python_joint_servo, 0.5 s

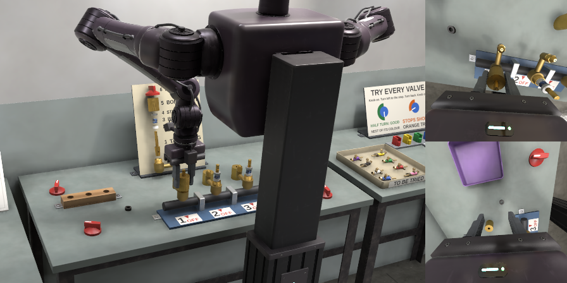R joints 97 62 -122 121 -66 -10 62, 364 -257 156, 0 0 -100, -100 10 0, 54. L joints 93 26 -132 128 -54 -22 -170, 263 114 106, 0 0 -100, 10 -99 0, 36. Torso joints 847. Base. Camera -1121 741 896, 82 -42 -40, -43 -90 6
right.servo_j([1.698, 1.078, -2.127, 2.118, -1.151, -0.177, 1.084])
right.gripper.move(0.054)
left.servo_j([1.616, 0.449, -2.304, 2.233, -0.947, -0.384, -2.964])
left.gripper.move(0.036)
torso.move(0.847)
base.move(0.000, 0.000, 0.000)

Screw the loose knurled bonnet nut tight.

right.servo_j([1.698, 1.079, -2.127, 2.119, -1.151, -0.178, 1.085])
left.servo_j([1.620, 0.451, -2.304, 2.237, -0.949, -0.381, -2.964])
left.gripper.move(0.048)
